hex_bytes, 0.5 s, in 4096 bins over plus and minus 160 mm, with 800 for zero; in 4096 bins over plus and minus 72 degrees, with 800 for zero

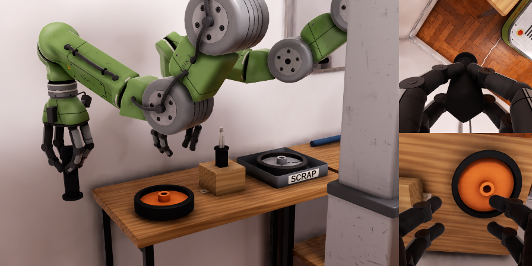R -65 377 1198, 1 100 0, -82 1 -58, 54, tips 19 -35 147, 18 35 147, -18 35 147, -18 -35 147. L -285 339 970, 0 100 0, 93 0 -38, 2, tips 18 9 146, 18 -10 146, -18 -10 146, -18 9 145. Base. Camera 1274, 0 27 96, 100 2 0

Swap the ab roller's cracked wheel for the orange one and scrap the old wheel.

80EA3FBB080080080091A800800800800800800800800800800800800800800800800800800FFF8008008008008008008007FF7F4800800800800800800
